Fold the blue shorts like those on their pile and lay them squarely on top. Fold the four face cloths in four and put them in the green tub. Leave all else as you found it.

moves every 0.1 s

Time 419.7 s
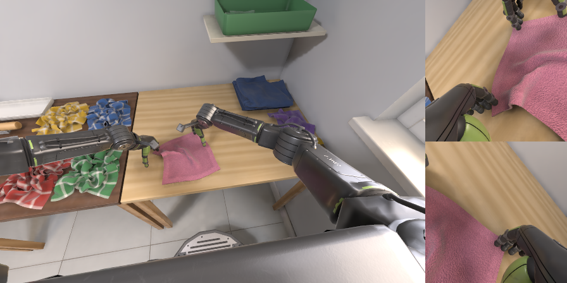C554 R481654368510599486453517587081t515499624i521595626m504595625r487595622l473596607e552588312 L429653343495598481485480403080t515501625i521406625m504405625r487405622l473406607e385561278 E492554

R509500508499502500500i500500499 L503502516499498500500i500493499
R509500507500502500500 L503502515
R509501507500502500500 L503502515499499501500m499501500e514499514
R509500508500502500500 L504502515499499501500e515500514
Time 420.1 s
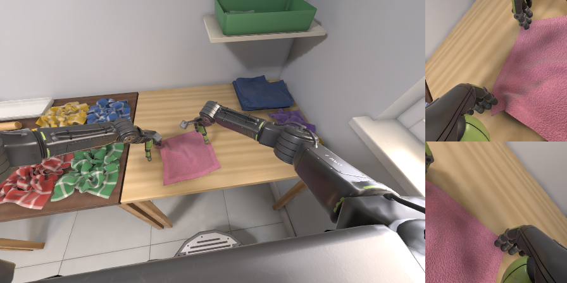C554 R484654371509599486455517588081t515499624i521595625m504595626r487595622l473596607e552588313 L430653350496598481486480403081t515501625i521405625m504405625r487405622l473406607e389562283 E492554

R510500508500502499500 L504502516499498501500
R510500507499502499500m500501500 L505502515
R509500507499502500500 L506502515499498501500
R509500507500502500500 L506502515m501502500
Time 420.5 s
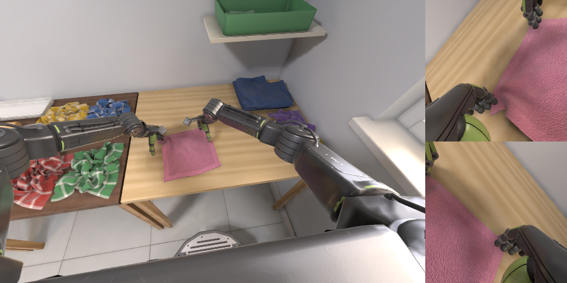C554 R487655374509599485457517589081t515499624i521595625m504594626r487595622l473596607e552587313 L432653358496598481489481403081t515501625i521405625m503405625r487405622l473406607e395563287 E492554

R510500507 L506502514i500496500
R510500508500502500500i500499500 L507502514499499500500
R510500508m499501499 L508502514499498500500
R510500507 L508502514498498501500
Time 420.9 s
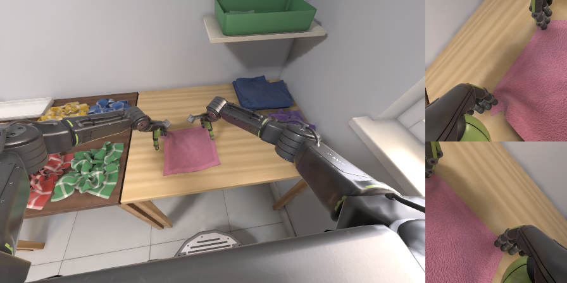C554 R490655378508599485459517590080t515499624i521594625m504594625r487595622l473596607e553587313 L434653365497598481491480402081t515501625i521406626m504406625r487405622l473406607e400565291 E492554

R509500505499501499500 L506502511
R506500503 L505502507499499500500
R503500501500501500500i499500501 L503503502
hold
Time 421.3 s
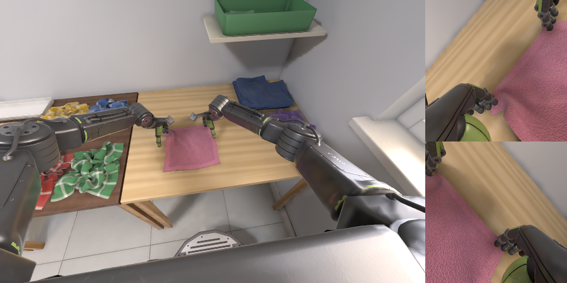C554 R492655379508599485460517590080t515499624i521594626m503595625r487595622l473596607e553586313 L436653368497598481492480402080t515501625i521406626m504406625r487405622l473406607e404566293 E492554

Rm500500501 L501502498499500501500i501496499
R501500499
Li501496498m500501499
R501499499i500501499m501500500 L500501497
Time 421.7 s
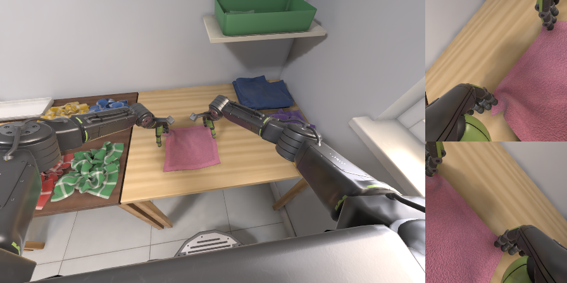C554 R492655379508599485460517590080t515499624i521594626m503594625r487595622l473596607e553586313 L436653368497598481492480402080t515501625i521405625m504406625r487405622l473406607e405566293 E492554

R501495499500501500500 L500497497499500500500
R501489498501501501500 L500491497500500499500
R500483498502501502500 L500485498502500499500i500498500
R500481497502502503500 L500482497503499499500i499502501m500499501e492488498
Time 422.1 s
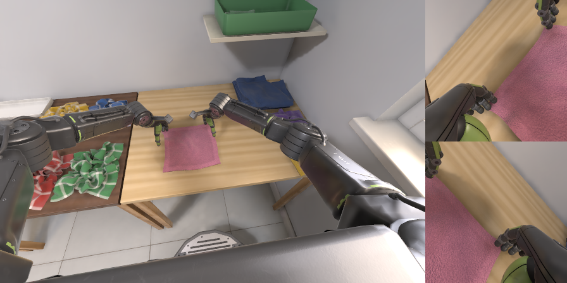C554 R492650379506599487461514591081t515499624i521595625m504594625r487595622l473596607e556586313 L436649367498598482492482402082t515501625i522402624m504407624r487405622l473406607e402564291 E492554

R501484494503504503500 L502485494504496498500i499503502
R501489491504506504500 L504489492506494497500i500504501
R501493486505507504500 L508493489507493497500
R501493482505507504500 L512494486507493498500i500501500
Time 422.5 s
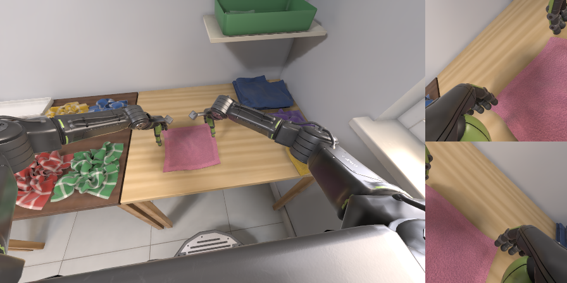C554 R492646375500600493469506595081t515499624i521595625m504594625r487595622l473596607e563587311 L438645364503600492500492400080t515501625i521406625m504405625r487405622l473406607e397561289 E492554

R501495477505507504500e517508492 L515496482507493498500
R501497475504507504500e516508491 L516497480507493497500
R501498477503506504500e512508492 L515498482505494497500
R501498483503504503500 L512498487504496498500
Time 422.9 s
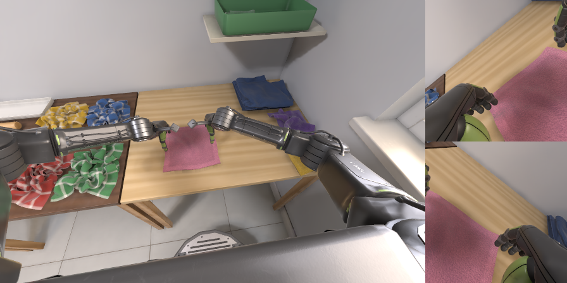C554 R493644366493600500479498598081t515499624i521595625m504594625r487595622l473596607e571590308 L445644358506600502510501400081t515501625i521405625m504405625r487405622l473406607e393563285 E492554

R501499490 L507499493502498499500
hold
hold
hold
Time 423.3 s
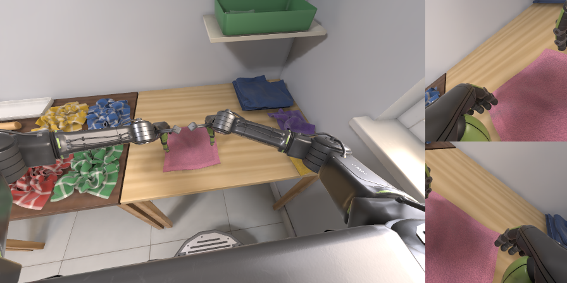C554 R493644364493600501479498598081t515499624i521595625m504594625r487595622l473596607e572592307 L446644357507600503511502401081t515501625i521405625m504405625r487405622l473406607e393565284 E492554

R500502499 L500502498
R500505499 L500505498500499500500
R500509499500499500500 L500509499
R500512499500498500500 L500511500500499500500
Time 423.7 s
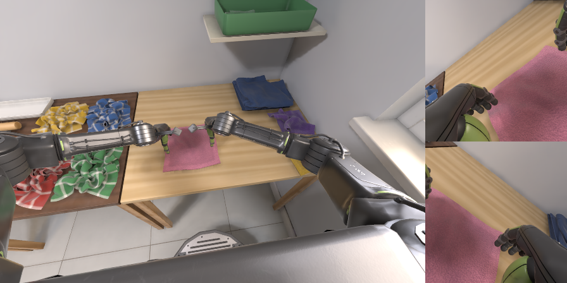C554 R493647364493600501478498598081t515499624i521595625m504594625r487595622l473596607e572592306 L446648357507600503512502401081t515501625i521405625m504405625r487405622l473406607e393566285 E492554

R500514498500498500500 L499512500500498501500
R500513498500498500500 L499512499e505505502
R500513499 L499512499501498500500
R500512499501499500500 L499511500501498500500
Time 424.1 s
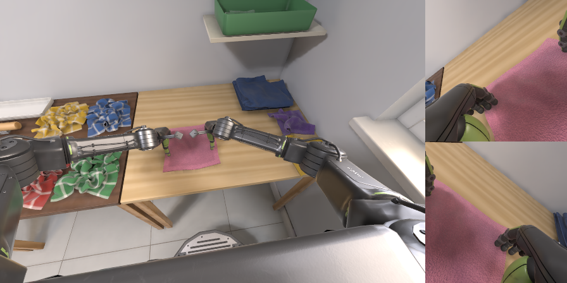C554 R492654364493600500476498597081t515499624i521595625m504594625r487595622l473596607e571595305 L445653357506600503515502401081t515501625i521405625m504405625r487405622l473406607e395569285 E492554

R500510499501499500500 L500509499
R500507499500499500500 L500506499500499500500
R500503499500499500500 L500503499
Lt500499500
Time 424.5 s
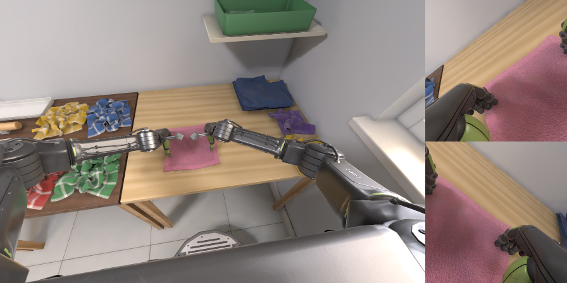C554 R492656365493600501474497597081t515499624i521595625m504594625r487595622l473596607e570596305 L445655357506600504516502401081t515502624i521405625m504406625r487405622l473406607e396571285 E492554

hold
hold
Rt500505500i500494500m500495500r500495500l500496502 Lt500495500i500505500m500505500r500505500l500505502
hold
Rt500506500i500494500m500495500r500495500 Lt500494500i500505500m500505500r500505500
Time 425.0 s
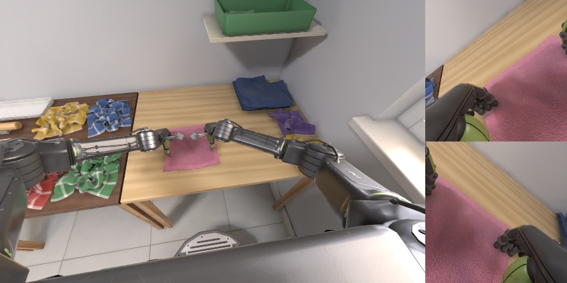C554 R492656365493600501474498597074t515501624i521589625m504591625r487591622l473592608e570596305 L445655358506600504516502401076t515500624i521410625m504409625r488409622l473410609e396572285 E492554

Rt500506500i500494500m500495500r500495500l500496501 L500503498501500500500t500494500i500505500m500505500r500505500l500505501
Rt500506500i500494500m500495500r500495500l500493501 Lt500494500i500505500m500505500r500505500
Rt500506500i500494500m500495500r500495500 L500502498t501493500i500505500m500505500r500505500l500503500
Rt500506500i500494500m500495500r500495500l500494500 Lt501493500i500505500m500505500r500505500l500503499
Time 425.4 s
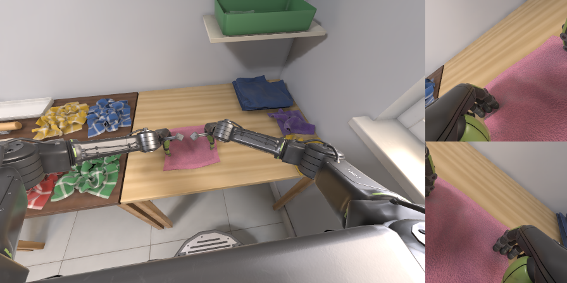C554 R492656365493600501474497597064t515505624i521583625m504586625r487585622l473585609e570596305 L445655358507600504516503401067t515496624i521415625m504413625r488415622l473415610e396572285 E492554

Rt500506500i500495500m500495500r500495500l500495500 Lt500493500i500505500m500505500r500505500l500503500
Rt500507500i500495500m500495500r500495500l500495500 Lt500492501i500505500m500505501r500505500l500504500
Ri500495500m500495500r500495500l500495500 Li500505500m500505501r500505500l500505500
Rt500506500i500495500m500495500r500495500l500495500 Lt500493500i500505500m500505500r500505500
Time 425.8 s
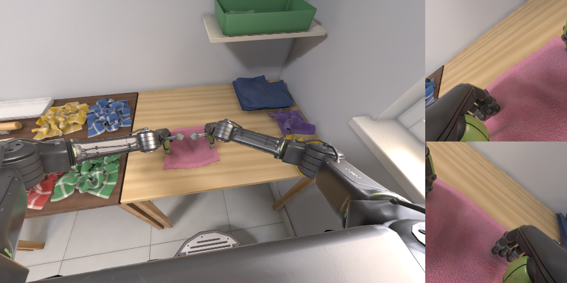C554 R492656365493600501474497597054t515510624i521576625m504581625r487579622l473579609e570596305 L445655358507600504516503401057t515492624i521421625m504418626r488421622l473420609e396572285 E492554

Rt500506500i500496500m500495500r500495500l500495500 Li500505500m500505500r500505500l500504500
Rt500506500i500496500m500495500r500495500l500495500 Lt500495500i500505500m500505500r500505500l500504500
Ri500496500m500495500r500495500l500495500 Lt500494500i500505500m500505500r500505500l500504500
Rt500505500i500496500m499495500r500495500l500495500 Li500505500m500505500r500505500l500504500
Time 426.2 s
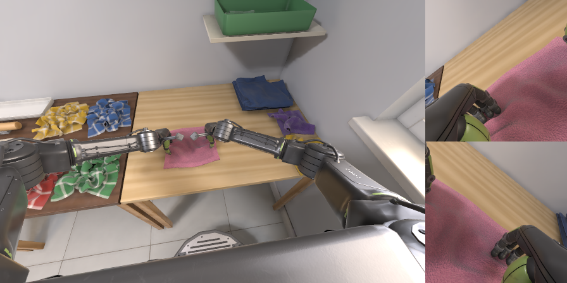C554 R492656365493600501474497597044t515514624i521571625m505576625r487573622l472572609e570596305 L445655358507600504516503401048t515488624i521426625m504424625r488427622l473425609e396572285 E492554

Rt500505500i500496500m499496500r500495500l500495500 Lt500494500i500505500m500505500r500505500l500504500
Rt500505500i500496500m500496500r500495500l500495500 Lt500494500i500505500m500505500r500505500l500504500
Rt500505500i500496500m500496500r500495500l500495500 Lt500494500i500506500m500505500r500505500l500504500
Rt500505500i500496500m500496500r500495500l500495500 Lt500494500i500506500m500505500r500505500l500505500
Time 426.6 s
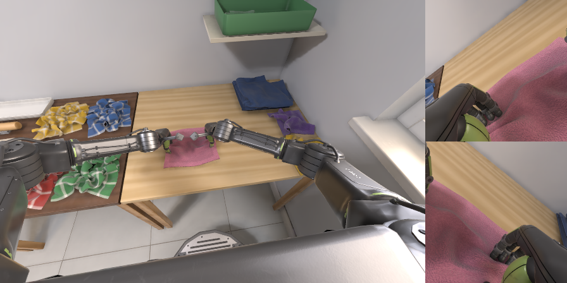C554 R492656365493600501474497597036t515518624i521566625m504571625r487567622l472566609e570596305 L445655358507600504516503401038t515484624i521432626m504429625r488433622l473430609e396572285 E492554

Rt500505500i500496500m500496500r500495500l500495500 Lt500494500i500506500m500505500r500505500l500505500
Rt500505500i500496500m500496500r500495500l500495500 Lt500494500i500506500m500505500r500505500l500505500
Rt500505500i500496500m500496500r500495500l500495500 Lt500494500i500506500m500504500r500505500l500505500
Rt500505500i500496500m500496500r500495500l500495500 Lt500494500i500506499m500504500r500505500l500505500
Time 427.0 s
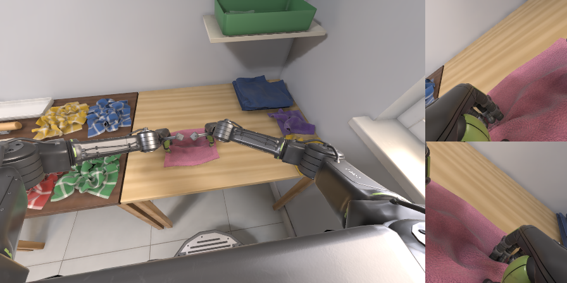C554 R492656365493600501474497597027t515522624i521562625m504566625r487561622l472560609e570596305 L445655358507600504516503401028t515480624i521439626m504435625r488439622l473436609e396572285 E492554

Rt500506500i500495500m500496500r500495500l500495500 Lt500493500i500507499m500504500r500505500l500505500
Rt500506500i500495500m500496500r500495500l500495500 Lt500493500i500506500m500504501r500506500l500505500
R501502499t500506500i500495500m500496501r500494500l500495500 Lt500493500m500504500r500506500l500505500
Rt500506500i500495500m500496501r500494500l500495500 Lt500492500i500505500m500505500r500506500l500505500
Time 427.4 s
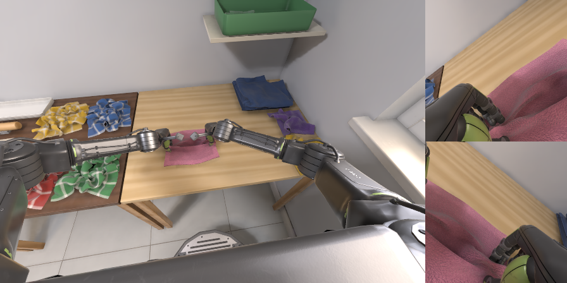C554 R492656365493600501474497597017t515527625i521556625m504562625r487554622l472554609e570596305 L445655358507600504516503401019t515476625i521444626m504439625r488446622l472443609e396572285 E492554

Rt500507500i500495500m500496500r500494500l501494500 Lt500492500i500507499m500505500r500506500l500505500
Rt500507500i500494500m500495500r500494500 Lt500496499i500507499m500505500r500506500l500506500
Rt500507500i500494499m500495500 Li500508498m500505500l500506500
Rt500508499i500493498m500495500 Lm500506499
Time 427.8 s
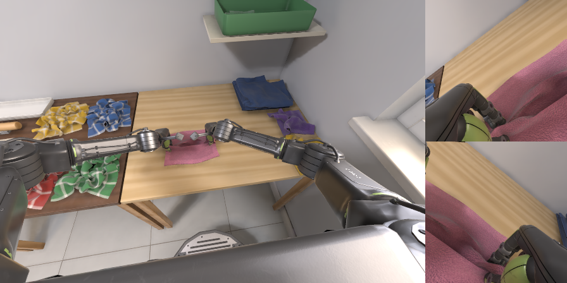C554 R492656365492600501474497597008t515531625i521552626m504556625r487548622l473549609e570596305 L445655358507600505516504401013t515475625i522449626m504444626r487453622l472449610e396572285 E492554

Rt500504499m500495500 Lm500506499
Rm500495500 Li499502500m500506500
Ri500498500m500495500 Lm500506500
Rm500495500 Lm500506500
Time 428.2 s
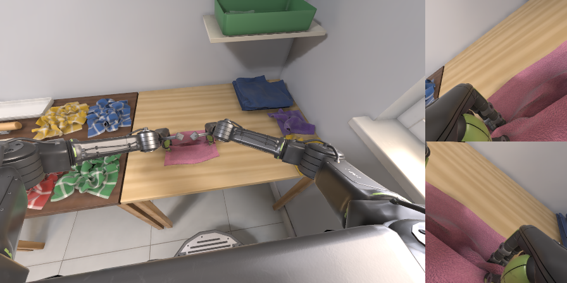C554 R492656365492600501474497597006t515530625i521551626m504552626r487547622l473549609e570596305 L445655358507600505516504401011t515476625i521451625m504449626r488453622l472451609e396572285 E492554

Rm500494500 Lt500489499i500504499m500502499
Rt501516496i499493497m500497498 Lt501478495i499510496m500504497
Rt502527491i498488495m501495496 Lt503467489i498516493m501507495
Rt504537485i498483492m501493495 Lt503466487i498518491m501509495
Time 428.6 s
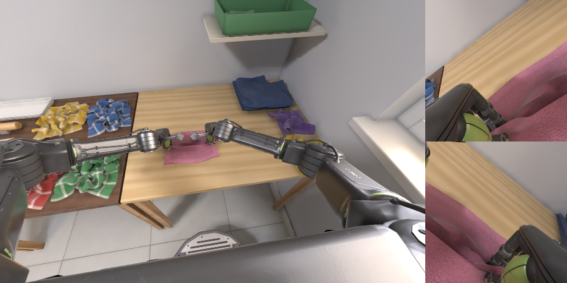C554 R492656365492600501474497597003t515531625i520549625m504550625r487547622l473549609e570596305 L445655358507600505516504401006t516472625i522452625m504449626r488453622l472451609e396572285 E492554

Lt503467487
Lt503467487m501510495
hold
hold
hold
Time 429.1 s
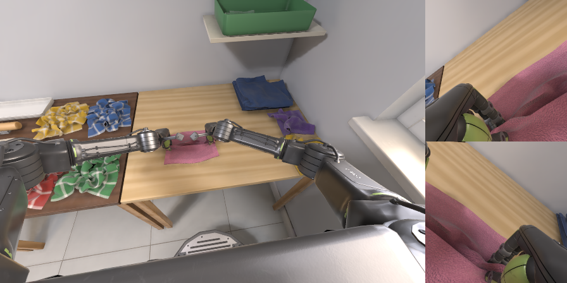C554 R492656365492600501474497597002t515534625i520551626m504551625r487547622l473549609e570596305 L445655358507600505516504401005t516470624i521450625m505449626r488453622l472451609e396572285 E492554

R501499499 L499501498
R501496499501500500500 L499497498
R501491499501501500500 L499492498i498519491
R502487498 L499488498
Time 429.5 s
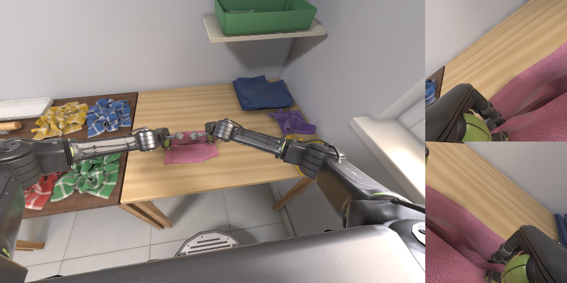C554 R492654364493600502475497597002t515534625i520551626m504551625r487547622l473549609e570595304 L445653357507600504516503401005t516470624i521450625m505449626r488453622l472451609e395571284 E492554

R502484498 L500485497
R502484497500501500500 L500484497
R502485497 L500485497m500511495e497490501
R502486497 L500486497e497490501
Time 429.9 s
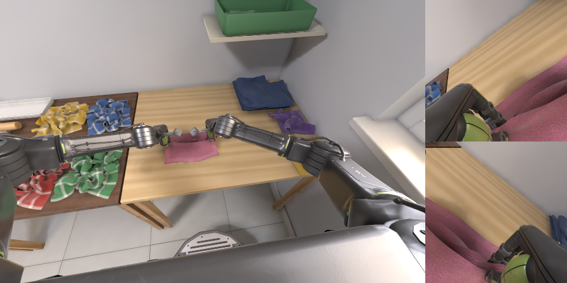C554 R493648363492600502476496597002t515534625i520551626m504551625r487547622l473549609e572594305 L445647356507600505516504401005t516470625i522451625m505449626r488453622l472451609e393567284 E492554

R502486497500501500500 L500486497t502467487e497492500
R503486497 L500487496500501500500e496492499
R503486496 L500487496
R503487494 L501488494500501500500m500511494
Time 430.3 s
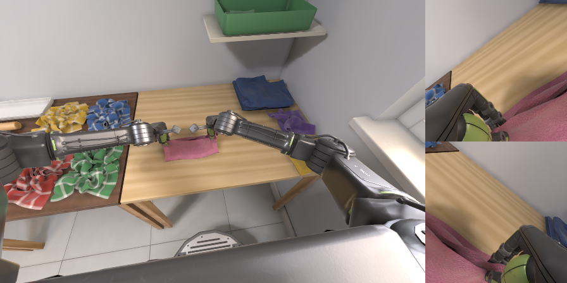C554 R494642362492600502477496597002t515534625i520551626m504551625r487547622l473549609e574592306 L445642355507600505515504401005t516470625i522450625m504449626r488453622l472451609e391564283 E492554

R503487494500501500500e504494503 L501487494
R503487493 L501487494499501501500
R503487492 L501487493499502501500
R504487492500501500500 L502487493500502500500t502467487
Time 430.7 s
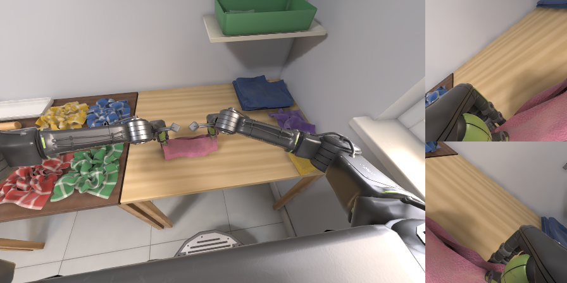C554 R495637359492600502478496597002t515534625i520551626m504551625r487547622l473549609e577590306 L446636352506600504513503401005t516470625i522450625m502450626r488453622l472451609e389561282 E492554

R504488491 L502488492
R503488491 L502488491500501500500
R503489490 L502488491m503511495
R504489490499501500500 L502488492500501500500t502467486
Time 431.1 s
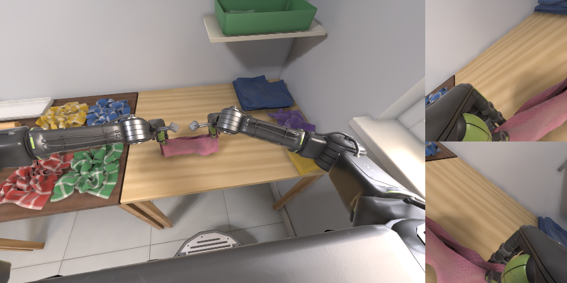C554 R496632355492600502479496598002t515534625i520551626m504551625r487547622l473549609e579589306 L447631349507600504512504401005t517470625i522450626m501450626r488453622l472451609e387559281 E492554

R504491491 L502490493
R503493493 L501494494t502466486
L501497496
L500498498
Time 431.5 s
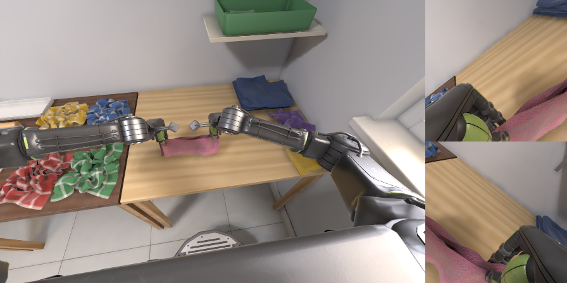C554 R497630353492600502479497598002t515534625i520551626m504551625r487547622l473549609e580589306 L448629347507600504511504401004t517470625i522450626m502451626r488453622l472451609e386558280 E492554

R501499499
hold
hold
hold
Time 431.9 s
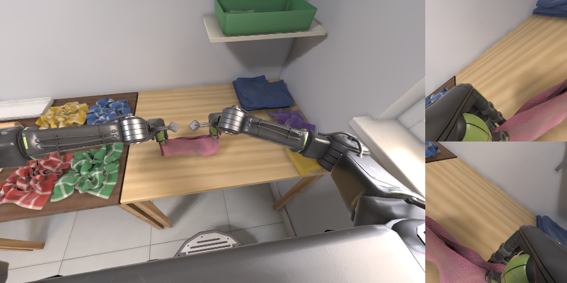C554 R497630353492600501479497598002t515534625i520551626m504551625r487547622l473549609e580589306 L448629347507600504511503401004t517470625i522450626m502451626r488453622l472451609e386558280 E492554

hold
hold
hold
hold
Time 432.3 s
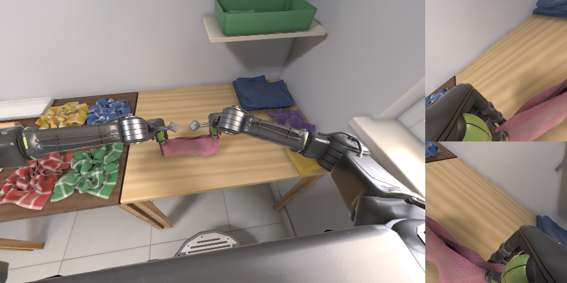C554 R497630353492600501479497598002t515534625i520551626m504551625r487547622l473549609e580589306 L448629347507600504511503401004t517470625i522450626m502451626r488453622l472451609e386558280 E492554

hold
hold
hold
hold
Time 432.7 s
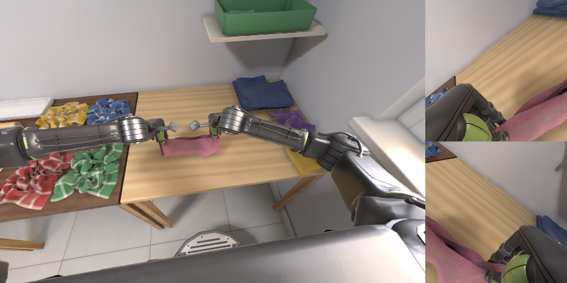C554 R497630353492600501479497598002t515534625i520551626m504551625r487547622l473549609e580589306 L448629347507600504511503401004t517470625i522450626m502451626r488453622l472451609e386558280 E492554

hold
hold
hold
R502499497 L500500497500501500500
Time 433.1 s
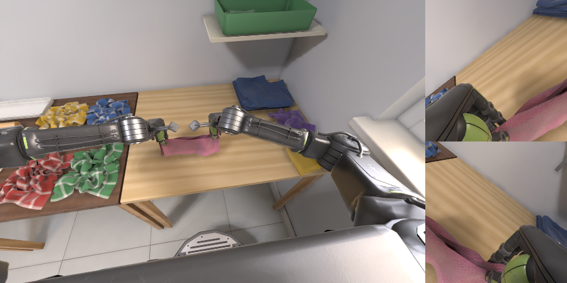C554 R497630353492600501479497598002t515534625i520551626m504551625r487547622l473549609e580589306 L448629347507600504511503401004t517470625i522450626m502451626r488453622l472451609e386558280 E492554

R503499494500500501500 L501500494500501499500
R504500491500500502500 L502500490500500498500
R506500489500500502500 L502499488500500498500e496499496
R506499488500500503500 L502499488500500498500e496499496
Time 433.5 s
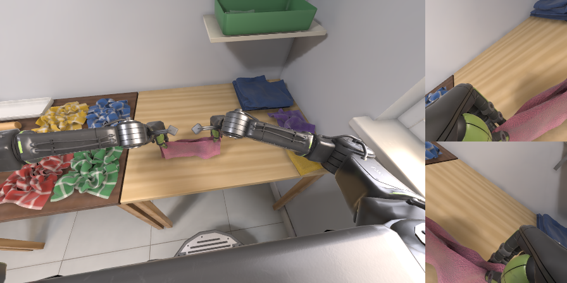C554 R498629349489599502479496598002t515534625i520551626m504551625r487547622l473549609e583589304 L449629343509599504510503401004t517470625i522450626m502451626r488453622l472451609e385558279 E492554

R506499489499500503500 L502499488500500497500e496501495
R506500489499500502500 L502500488500500497500
R506500488499500502500 L502500488500500497500
R506500488500500502500 L502500488500500497500
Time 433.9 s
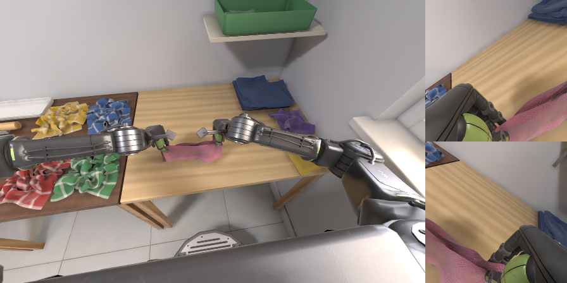C554 R500629344486599500479497598002t515534625i521551626m504551625r487547622l473549609e587590301 L450629339514599505511503401004t517470625i522450626m502451626r488453622l472451609e383558276 E492554

R506500488500500503500i498480491e511498494 L502500488
R507499489499500503500 L502500487500500498500
R507499489499500502500m501491495 L502500488500500497500
R507500488499500502500 L502500488500500497500
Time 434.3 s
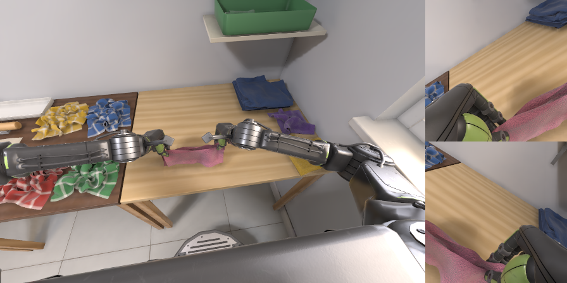C554 R502629340482598500480497598002t516534625i523551626m504551625r487547622l473549609e591590299 L452629334518598505511503401004t517470625i522450626m502451626r488453622l472451609e381560273 E492554

R506500489500500502500t503533485m501490495 L502499488500500498500
R505500491500500502500 L501499490500500498500
R504499493 L500500493
L499500496
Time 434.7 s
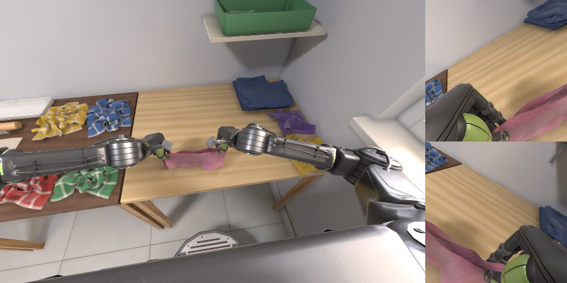C554 R503629337479598499480496598002t516534625i523551626m506551625r487547622l473549609e594590296 L453629331520598505511503401004t517470625i522450626m502451626r488453622l472451609e380561272 E492554

hold
R502500500
hold
hold
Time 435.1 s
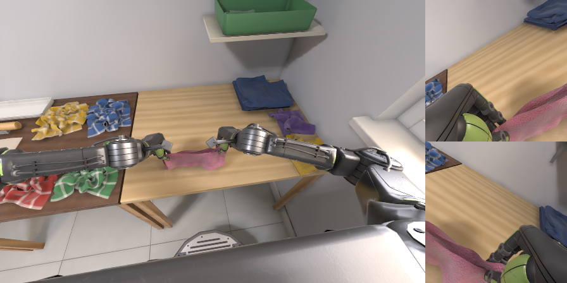C554 R504630336479598499480497598002t516534625i523551626m506551625r487547622l473549609e594590296 L453629331520598505511503401004t517470625i522450626m502451626r488453622l472451609e380561271 E492554

hold
hold
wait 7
R503500496 L500500495
R504500491 L501500490
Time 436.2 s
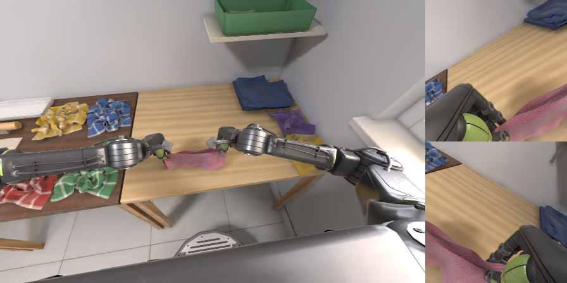C554 R504630336479598499480497598002t516534625i523551626m506551625r487547622l473549609e595590296 L453629330520598505511503401004t517470625i522450626m502451626r488453622l472451609e380561271 E492554

R504500485499500500500 L502500485
R505501481 L503501482499500500500e499500498
R505502480499500499500 L504502480
R505502480 L504502480499500501500
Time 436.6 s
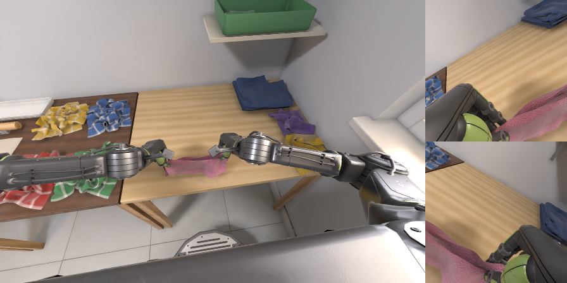C554 R505630329479598498480498598002t516534625i523551626m506551625r487547622l473549609e597591293 L455630323520598505511502401004t517470625i522450626m502451626r488453622l472451609e379562270 E492554

R504503480 L504502480
R504503480499500499500 L504502480499500500500
R504503480 L503503480499500500500
R504503480499499499500 L503503480
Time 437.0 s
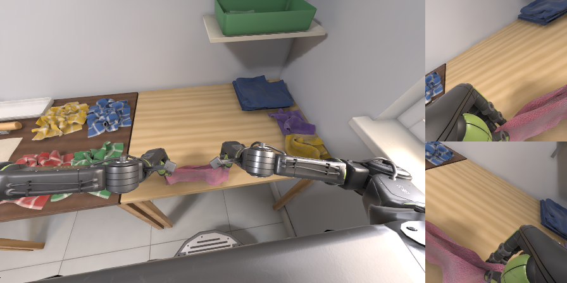C554 R507632321480598497480499598002t516534625i523551626m506551625r487547622l473549609e598593290 L457631315519598503511501401004t517470625i522450626m502451626r488453622l472451609e379565269 E492554

R503503480499499499500e504500496 L503503480499500501500e500503499
R503504479 L503503479498501501500e501502500
R504504478499500499500 L503503478e500504498
R504504477498500499500 L503504477498500500500
